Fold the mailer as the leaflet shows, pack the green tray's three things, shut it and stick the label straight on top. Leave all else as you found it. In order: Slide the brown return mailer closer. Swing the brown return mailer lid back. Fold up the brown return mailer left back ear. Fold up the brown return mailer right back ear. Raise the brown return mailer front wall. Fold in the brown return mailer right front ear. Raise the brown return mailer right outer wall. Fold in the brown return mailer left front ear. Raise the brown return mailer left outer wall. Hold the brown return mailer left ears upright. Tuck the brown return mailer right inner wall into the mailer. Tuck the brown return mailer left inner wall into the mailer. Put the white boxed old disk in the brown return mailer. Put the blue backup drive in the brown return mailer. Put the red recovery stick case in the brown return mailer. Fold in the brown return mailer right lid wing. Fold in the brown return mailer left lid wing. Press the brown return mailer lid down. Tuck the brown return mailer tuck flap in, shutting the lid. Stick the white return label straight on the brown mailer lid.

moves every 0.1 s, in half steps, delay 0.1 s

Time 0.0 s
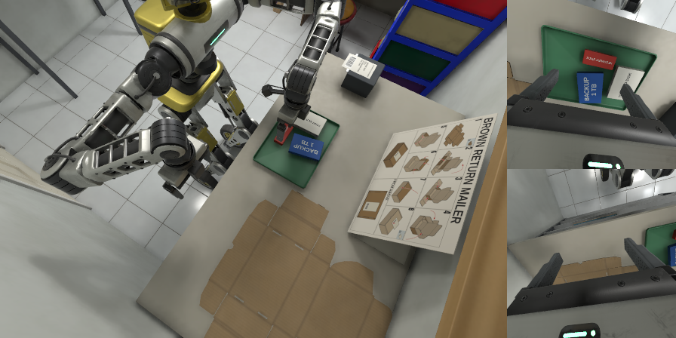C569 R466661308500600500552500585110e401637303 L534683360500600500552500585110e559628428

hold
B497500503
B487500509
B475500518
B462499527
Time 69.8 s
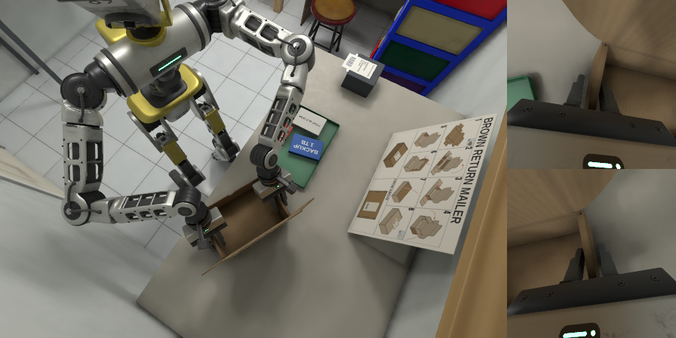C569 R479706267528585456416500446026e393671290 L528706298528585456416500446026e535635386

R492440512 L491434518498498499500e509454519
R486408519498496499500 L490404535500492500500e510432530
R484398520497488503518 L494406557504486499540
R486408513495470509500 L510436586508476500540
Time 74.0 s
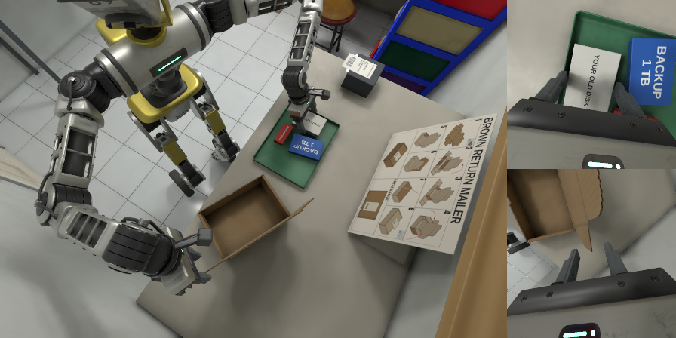C569 R477651252533593486550470419044e403638283 L557707379539591486451508413084e549633453

L500500500500500500496
hold
L500500500500500500496
hold
L500500500500500500496
L500500500500500500505
L500498500
L500482500
L500464500
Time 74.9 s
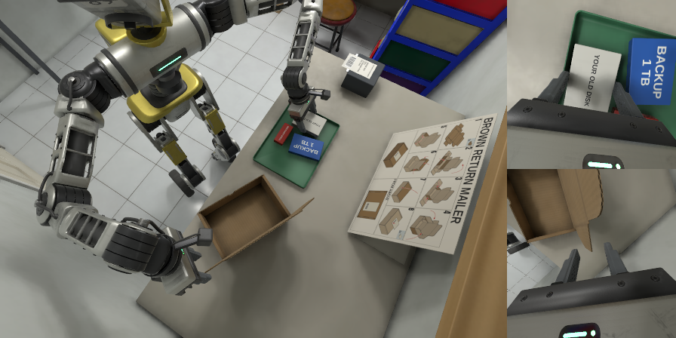C569 R478651252533593486550470419044e403638283 L557707379539591487451508413078e549633453

L500456500
L500460500
L500476500
L500490500
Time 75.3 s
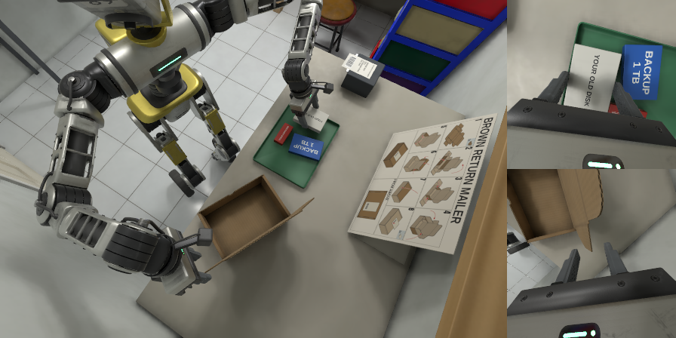C569 R477651252533593486550470419044e403638283 L557698378539591486451508413078e548631455

hold
hold
L499468498
L496438491500502500500
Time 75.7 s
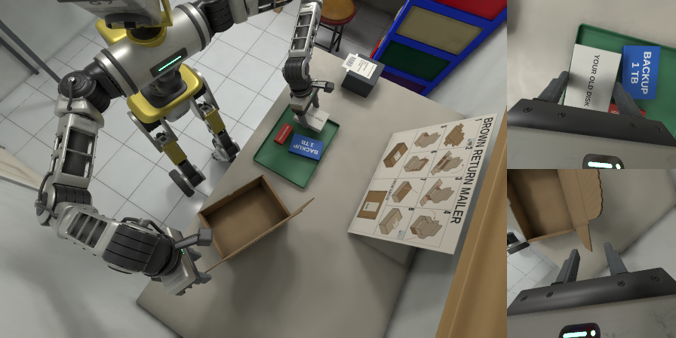C569 R477651252533593486550470419044e403638283 L557698379539591487451508413078e548631455

L481436457498506499500e504468464
L465456421498512501500e511456426
L453476397499514502500
L449490389498516501500
